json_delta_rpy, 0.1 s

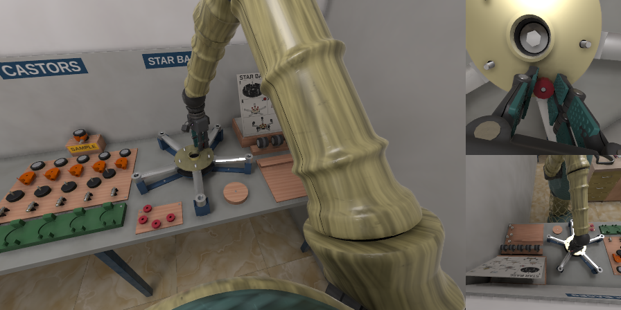R 806 -176 91, 1 -1 -100, 96 26 1, 26. Base. Head -24 42. Camera 127 -33 625, 68 -30 -66, -40 -91 0

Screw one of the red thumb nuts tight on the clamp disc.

{"arm": {"rotation": {"roll": 0.1, "pitch": 0.1, "yaw": 0.1}, "grip": 0.15}}
